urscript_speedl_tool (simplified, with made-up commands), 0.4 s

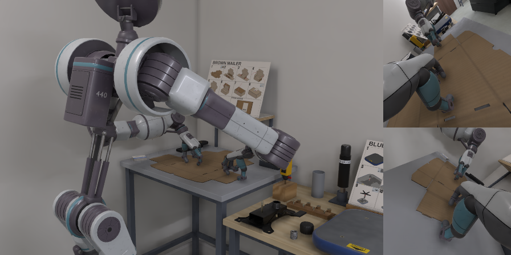R 203 631 1842, -7 99 10, -65 -13 75, 33, tips 23 21 136, 24 94 139, 8 54 93. L 5 624 2056, 8 100 6, -76 2 64, 38, tips 22 -18 143, 22 -98 145, 8 -55 93. Base. Camera 637, 0 21 98, 100 0 0

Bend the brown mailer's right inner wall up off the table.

right: speedl(in_tool([-0.002, 0.003, -0.024, 0.00, 0.00, 0.00]), a=5)
right: rq_move(186)
right: set_thumb([0.000, 0.000, 0.000])
right: set_index([0.000, 0.000, 0.000])
right: set_middle([0.000, 0.000, 0.000])
left: speedl(in_tool([0.000, 0.000, 0.000, 0.00, 0.00, 0.00]), a=5)
left: rq_move(162)
left: set_thumb([0.000, 0.000, 0.000])
left: set_index([0.000, 0.000, 0.000])
left: set_middle([0.000, 0.000, 0.000])
set_base([0.000, 0.000, 0.000])
